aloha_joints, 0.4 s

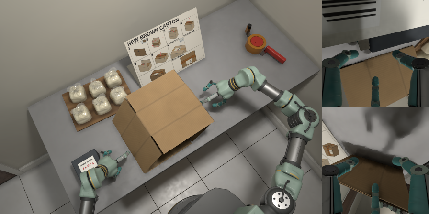R joints 79 73 -73 87 -89 80 17, 537 -400 119, 35 52 -78, -85 52 -3, 88, tips 0 -52 147, 45 26 147, -45 26 147. L joints 72 38 -68 89 -112 77 40, 599 110 61, 22 -56 -80, 95 31 4, 89, tips 0 52 147, 45 -26 146, -45 -26 147. Torso joints 270. Base. Camera 273 124 1252, 31 -26 -92, -65 -76 0
[1.258, 0.672, -1.192, 1.550, -1.950, 1.347, 0.692, 0.62, 0.000, 0.052, 0.147, 0.045, -0.026, 0.146, -0.045, -0.026, 0.147, 1.381, 1.272, -1.278, 1.518, -1.556, 1.403, 0.303, 0.62, 0.000, -0.052, 0.147, 0.045, 0.026, 0.147, -0.045, 0.026, 0.147, 0.270, 0.000, 0.000, 0.000]

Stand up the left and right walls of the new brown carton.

[1.247, 0.674, -1.193, 1.549, -1.952, 1.337, 0.689, 0.62, 0.000, 0.053, 0.147, 0.046, -0.026, 0.146, -0.045, -0.026, 0.147, 1.376, 1.270, -1.278, 1.524, -1.557, 1.393, 0.312, 0.63, 0.000, -0.052, 0.147, 0.046, 0.026, 0.147, -0.046, 0.026, 0.147, 0.270, 0.000, 0.000, 0.000]
